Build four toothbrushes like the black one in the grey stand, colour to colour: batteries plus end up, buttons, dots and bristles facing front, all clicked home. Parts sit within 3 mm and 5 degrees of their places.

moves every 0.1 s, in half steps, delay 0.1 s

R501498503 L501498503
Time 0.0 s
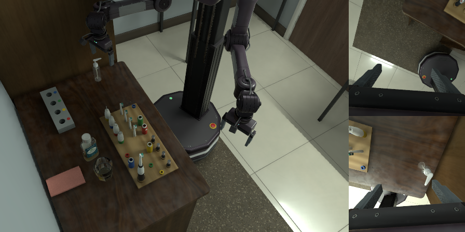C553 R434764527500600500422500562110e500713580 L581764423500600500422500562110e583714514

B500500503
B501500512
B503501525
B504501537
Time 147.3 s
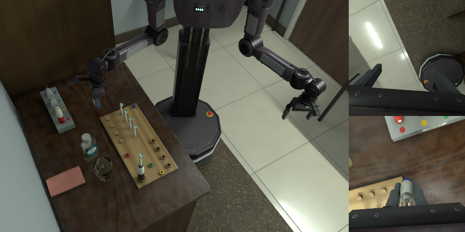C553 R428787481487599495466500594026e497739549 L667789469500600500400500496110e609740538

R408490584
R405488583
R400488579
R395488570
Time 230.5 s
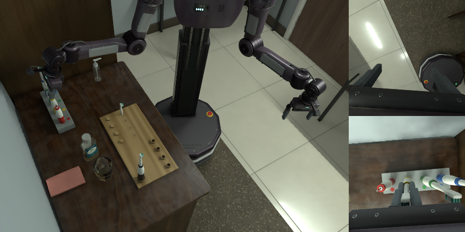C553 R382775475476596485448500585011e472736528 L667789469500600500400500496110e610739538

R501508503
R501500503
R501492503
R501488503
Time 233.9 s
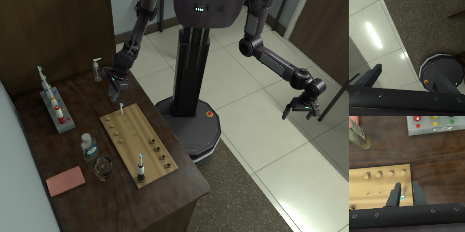C553 R451781480471594483449500586025e484727578 L667789468500600500400500496110e610740538

R525530501505500493500
R510520502502500494500
R501510503
hold
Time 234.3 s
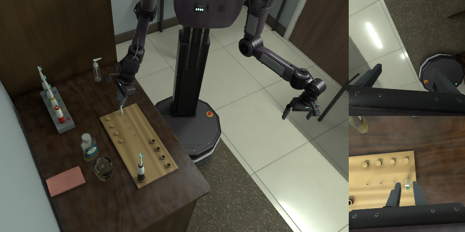C553 R458787480476596486450500586025e485728577 L667789468500600500400500496110e610740538

hold
hold
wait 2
R497500501
hold
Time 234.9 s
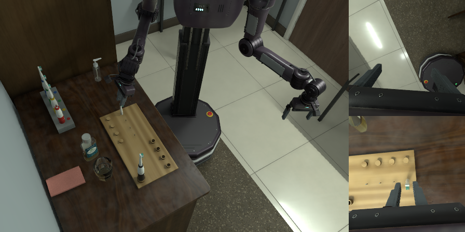C553 R458788480476596486450500586025e486729577 L667789468500600500400500496110e610740538

hold
hold
R499512502500498500500
R499526502500496500500
R501544503500494500500
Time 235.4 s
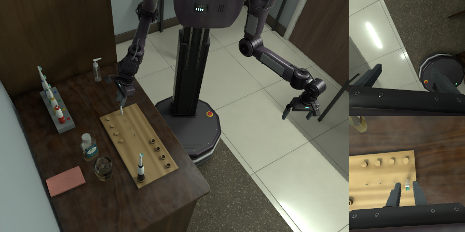C553 R457789480476596486449500586025e486729577 L667789469500600500400500496110e610740538

R499558502
R499560502
R499554502
R499544504
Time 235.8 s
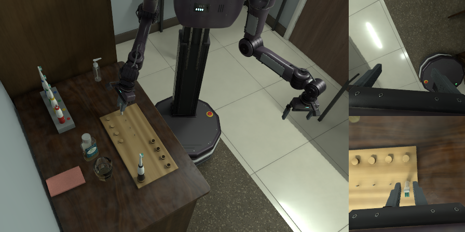C553 R457800480477596486447500585025e486730575 L667789468500600500400500496110e610740538

R499532502e491502494
R502520501
R499514502500498500475
hold
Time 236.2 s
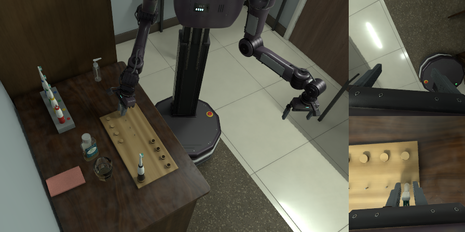C553 R457808480477596486447500585025e485730574 L667789468500600500400500496110e610740538

hold
hold
hold
hold
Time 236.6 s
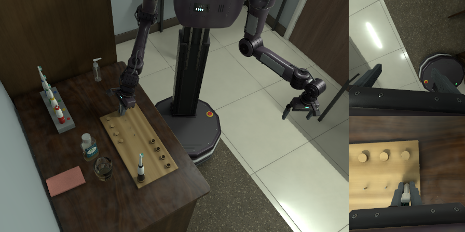C553 R457809480477596485446500584012e485730574 L667789468500600500400500496110e610740538

R499498502
R499486502
R499468502
R492442499
R480422496
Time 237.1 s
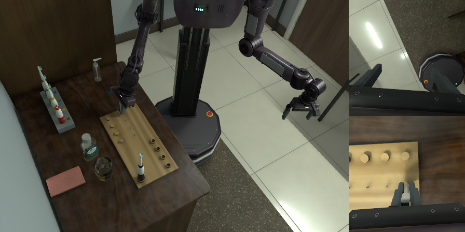C553 R457806480477596485446500584011e486730575 L667789468500600500400500496110e610740538

R453416488500502500500
R425418479
R406428476
R396440474
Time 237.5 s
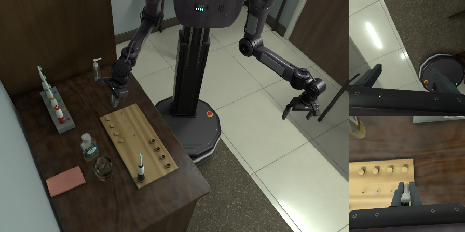C553 R447788477477596485446500584011e493733570 L667789469500600500400500496110e610740538

R390450474
R386456472499502502500
R384458471
R386460472
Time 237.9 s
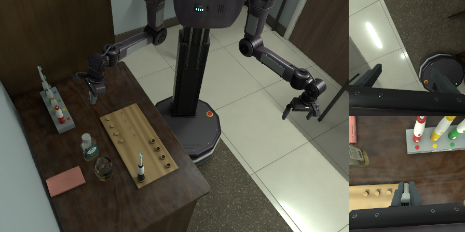C553 R424777471477596485447500585011e494739547 L667789468500600500400500496110e610740538

R392462474502502501500
R400464475
R418472480
R437484486
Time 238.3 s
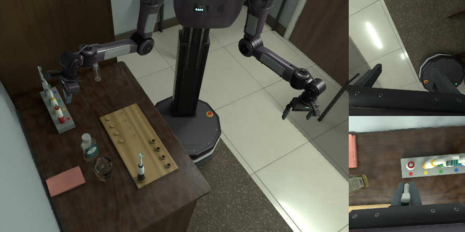C553 R400769464477596486448500585011e479738529 L667789468500600500400500496110e609740538

R460496493
R480504496
hold
R502500501
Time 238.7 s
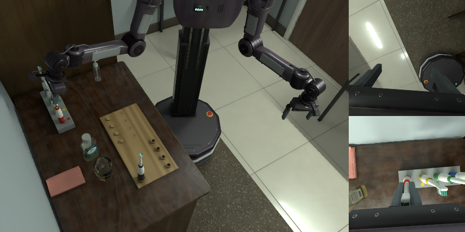C553 R390768462477596486448500585011e472735524 L667789468500600500400500496110e609740538

hold
hold
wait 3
R503498503
hold
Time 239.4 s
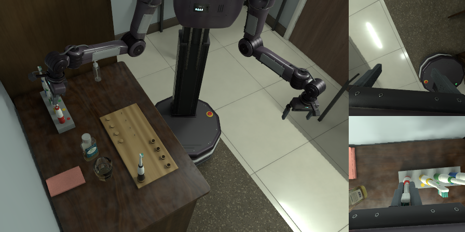C553 R390768462477596486448499585011e472735525 L667789468500600500400500496110e609740538

hold
hold
R502502501
R502508501
R501508503
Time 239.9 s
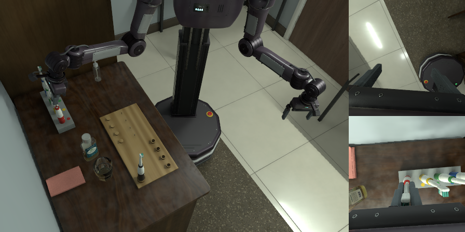C553 R391769462477596486448499585011e472735525 L667789468500600500400500496110e609740538

R499506502
R501504503
R501504503
R501504503
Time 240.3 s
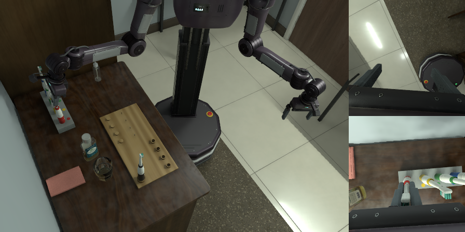C553 R390770462477596486448499585011e472735525 L667789468500600500400500496110e609740538

R501504503
hold
hold
hold
R502504501
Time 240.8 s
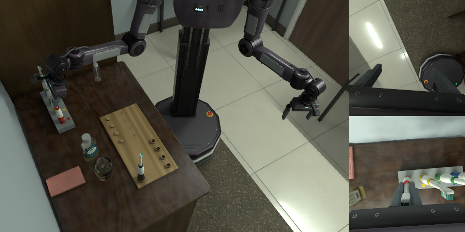C553 R390771462477596486448499585011e472736525 L667789468500600500400500496110e609740538

R502510501
R501514503
R501516503
R501516503
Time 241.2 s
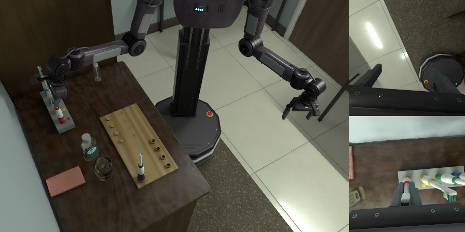C553 R391773462476596486448499585011e472736526 L667789469500600500400500496110e609740538

R501516503
R501520503
R501524503
hold
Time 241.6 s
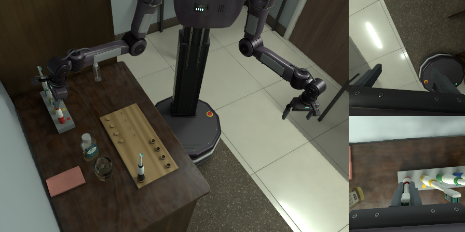C553 R390775462476596486448500585011e472736526 L667789469500600500400500496110e609740538

R501516503501500498500
R501508503
R501500503
R502492501
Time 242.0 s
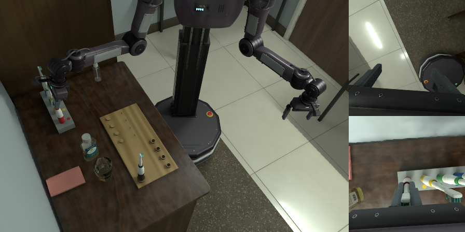C553 R391775462476596486448500585011e472736526 L667789469500600500400500496110e610740538

R502488501
R501488503
hold
hold
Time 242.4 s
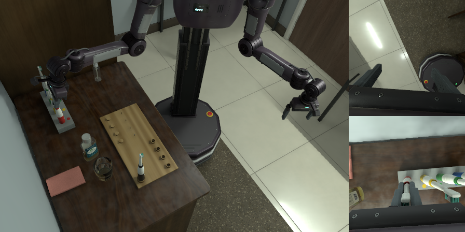C553 R390774462477596486448500585011e472736526 L667789468500600500400500496110e609740538

hold
R500502500
R501504503
R501504503
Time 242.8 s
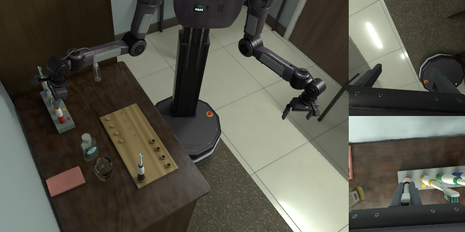C553 R390774462477596486448500585011e472736526 L667789468500600500400500496110e609740538

R501504503500500500514
hold
hold
hold
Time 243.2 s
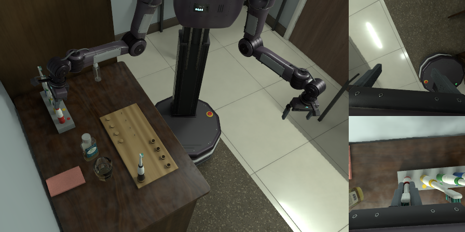C553 R390775462477596486448500585011e472736526 L667789469500600500400500496110e609740538

hold
hold
R500496500
R491490496
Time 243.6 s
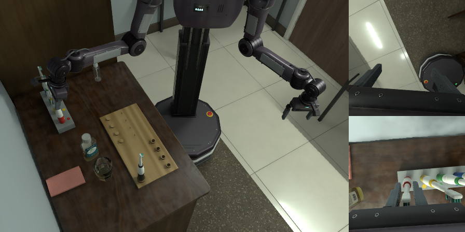C553 R390775462477596486448500585025e472736526 L667789468500600500400500496110e609740538

R479480487499502502500
R471466469497508503500
R472454452495518507500
R490442434495534513500
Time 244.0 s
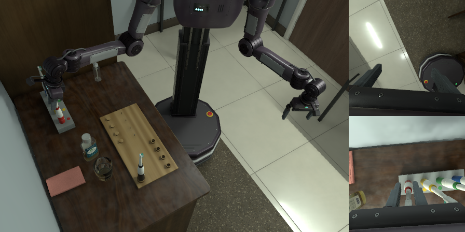C553 R386771458475596486450500587025e468734523 L667789469500600500400500496110e609740538

R513434419493548519500
R531436417494554521500
R540444426496552520540
R537454439498540516540
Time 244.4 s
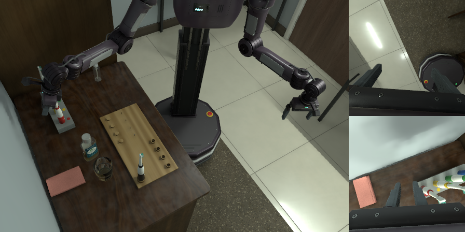C553 R388758441460591493481499598025e457728520 L667789468500600500400500496110e609740538

R529462454497528512540
R521474469499518508540
R514484482499508504540
R507492492500502500533
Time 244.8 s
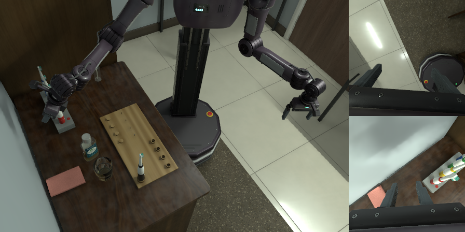C553 R394750430450587503505500600047e449720513 L667789468500600500400500496110e609740538

R503494499
hold
hold
hold
